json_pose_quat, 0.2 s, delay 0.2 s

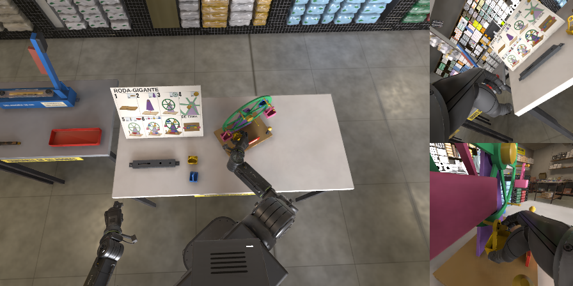R 430 -476 68, 67 -24 -70, -14 -97 19, 46, tips 12 9 105, 20 68 105, 6 68 105, -8 36 47, -18 35 43. L 497 178 161, 37 -10 -93, -78 51 -36, 28, tips 13 -19 104, 20 -59 105, 5 -60 105, -8 -34 55, -18 -32 50. Base. Camera 158 -58 1228, 26 -25 -93, -67 -74 1
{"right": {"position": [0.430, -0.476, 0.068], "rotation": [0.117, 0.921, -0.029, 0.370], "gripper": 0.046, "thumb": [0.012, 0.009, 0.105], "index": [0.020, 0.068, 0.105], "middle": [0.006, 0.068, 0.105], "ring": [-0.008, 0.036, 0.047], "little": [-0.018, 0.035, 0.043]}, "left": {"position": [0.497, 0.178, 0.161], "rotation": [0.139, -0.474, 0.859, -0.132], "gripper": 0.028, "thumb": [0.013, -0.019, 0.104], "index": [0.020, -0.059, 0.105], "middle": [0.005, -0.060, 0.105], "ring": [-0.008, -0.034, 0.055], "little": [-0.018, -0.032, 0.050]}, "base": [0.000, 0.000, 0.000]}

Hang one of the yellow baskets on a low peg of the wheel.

{"right": {"position": [0.431, -0.468, 0.066], "rotation": [0.046, 0.921, -0.092, 0.376], "gripper": 0.031, "thumb": [0.013, 0.022, 0.104], "index": [0.019, 0.061, 0.105], "middle": [0.005, 0.062, 0.104], "ring": [-0.009, 0.036, 0.047], "little": [-0.018, 0.035, 0.042]}, "left": {"little": [-0.018, -0.032, 0.049]}}
